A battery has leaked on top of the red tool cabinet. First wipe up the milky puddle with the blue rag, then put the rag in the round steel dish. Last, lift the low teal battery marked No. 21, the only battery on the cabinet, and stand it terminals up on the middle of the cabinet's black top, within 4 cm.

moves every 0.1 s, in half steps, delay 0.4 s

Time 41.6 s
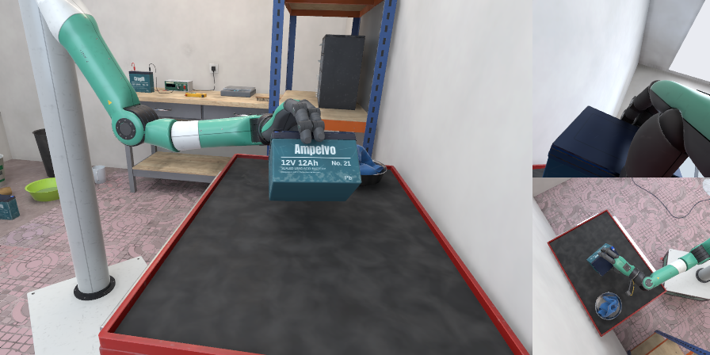C521 R521542395525541412501409458098t525480649i530599655m505598655

R499496514
R498494510
R500488503503502497500
R500482494510502499500
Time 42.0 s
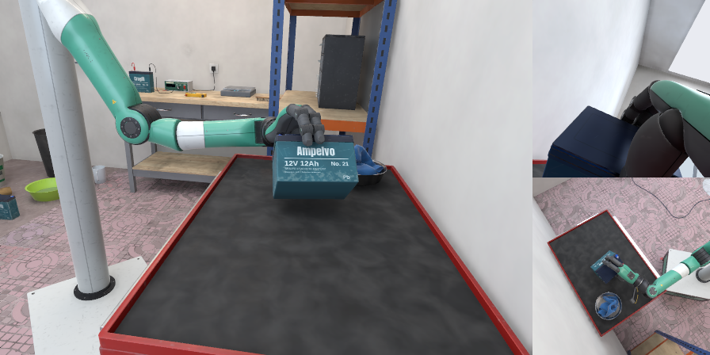C521 R523547405525540412500409458098t525480649i530599655m505598655

R499474487517500498500
R500474484523500499500
R500476479527500500500
R500476476531500499500
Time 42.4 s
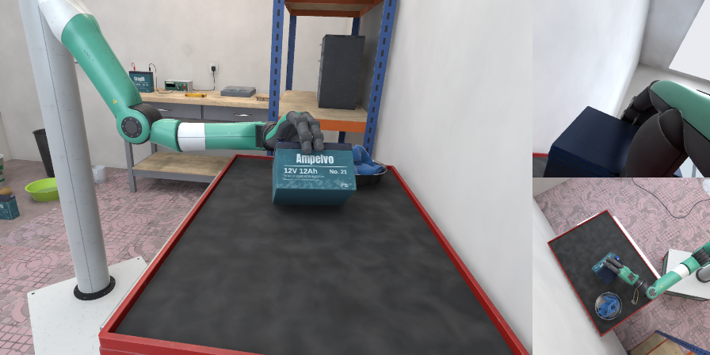C521 R523550405524543413500410456098t524480649i530599655m505598655

R499480474534500500500
R500482476534500500500
R502484475534500500500
R502486475534498500500
